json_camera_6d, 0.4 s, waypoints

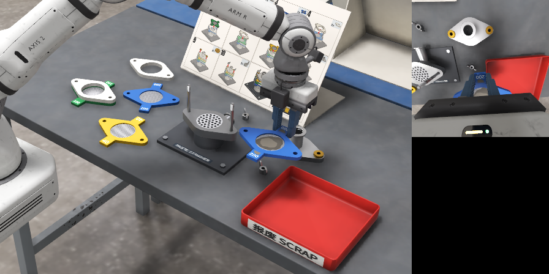R 168 -19 1463, -3 81 59, 80 38 -47, 25. Base. Camera 978, 2 -81 -59
{"arm": {"position": [0.168, -0.019, 1.463], "rotation": [0.606, -0.456, 0.652, 0.795, 0.379, -0.473], "gripper": 0.025}, "base": [0.000, 0.000, 0.000]}

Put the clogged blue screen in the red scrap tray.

{"arm": {"position": [0.236, 0.088, 1.431], "rotation": [0.606, -0.456, 0.651, 0.795, 0.374, -0.478], "gripper": 0.000}, "base": [0.000, 0.000, 0.000]}
